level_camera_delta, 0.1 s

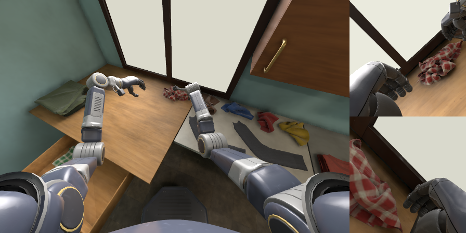R 110 578 642, 4 98 20, 17 -21 96, 43, tips 15 18 124, 21 76 125, 4 77 125, -13 77 122, -27 79 109. L -211 467 554, 22 94 26, -60 34 -72, 42, tips 15 -19 124, 21 -75 125, 4 -75 125, -12 -76 121, -28 -78 109. Base. Head 0 52. Camera 1387, 0 79 61, 100 0 0

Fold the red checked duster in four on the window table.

R500512503500500500501t500500500i500500500m500499500r500500500l500500500 L500500500500500500499t500500500i500500500m500500500r500500500
